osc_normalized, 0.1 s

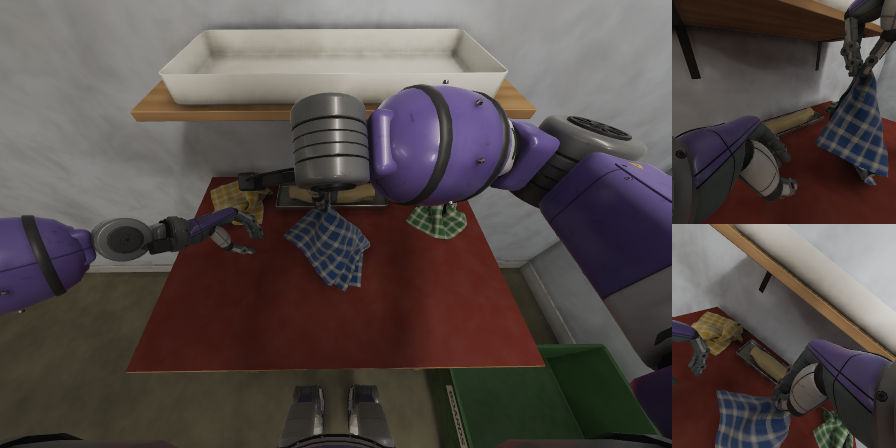R 378 31 254, 4 0 -100, 99 11 4, 0, tips 13 37 125, 21 48 125, 4 49 126, -12 47 122. L 365 190 123, -9 -57 -82, -95 29 -10, 25, tips 15 -27 124, 21 -66 125, 4 -67 125, -13 -67 122. Base. Head 0 54. Camera 97 0 568, 58 0 -81, 0 -100 0

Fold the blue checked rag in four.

[0.000, -0.005, 0.010, 0.003, -0.010, 0.081, 0.99, 0.000, 0.000, 0.000, 0.000, 0.000, 0.000, 0.000, 0.000, 0.000, 0.000, 0.000, 0.000, 0.000, 0.000, 0.000, 0.000, 0.000, 0.000, 0.49, 0.000, 0.000, 0.000, 0.000, 0.000, 0.000, 0.000, 0.000, 0.000, 0.000, 0.000, 0.000, 0.000, 0.000, 0.000, 0.000, 0.000]
